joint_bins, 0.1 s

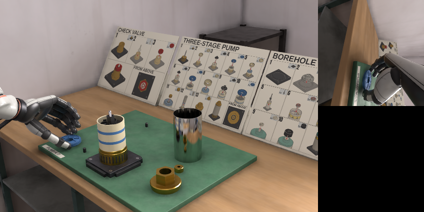R joints -52 25 123 -124 47 78, 546 347 38, 56 -42 -72, 66 75 8, 65, tips 20 24 176, 30 116 178, 6 106 177, -18 106 173, -39 109 155. Torso joints 484. Base. Camera -61 -712 594, 65 67 -36, 71 -71 -4

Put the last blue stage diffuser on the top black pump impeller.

128 123 128 134 126 121 94 128 127 128 128 128 128 128 128 128 128 128 128 128 128 128 128 128 128 128
